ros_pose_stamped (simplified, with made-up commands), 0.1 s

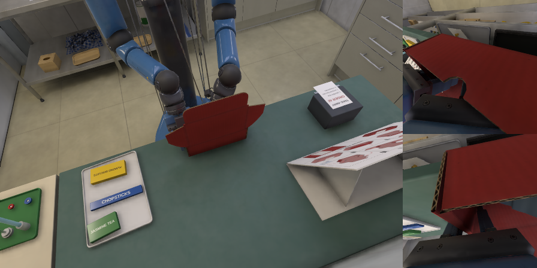R 516 -97 853, 59 0 -81, 1 100 1, 34. L 489 -26 841, 39 -60 -70, 29 80 -53, 0. Base. Camera 931 -119 1514, -55 10 -83, 32 94 -10
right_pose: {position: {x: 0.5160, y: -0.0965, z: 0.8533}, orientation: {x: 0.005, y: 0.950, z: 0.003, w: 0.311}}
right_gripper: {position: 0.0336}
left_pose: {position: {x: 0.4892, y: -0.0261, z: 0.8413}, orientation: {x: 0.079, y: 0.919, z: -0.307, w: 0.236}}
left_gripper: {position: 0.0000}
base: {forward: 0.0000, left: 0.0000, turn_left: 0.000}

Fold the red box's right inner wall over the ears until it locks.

right_pose: {position: {x: 0.5173, y: -0.1016, z: 0.8510}, orientation: {x: 0.007, y: 0.951, z: -0.003, w: 0.310}}
right_gripper: {position: 0.0000}
left_pose: {position: {x: 0.4880, y: -0.0238, z: 0.8341}, orientation: {x: 0.080, y: 0.922, z: -0.300, w: 0.231}}
left_gripper: {position: 0.0001}
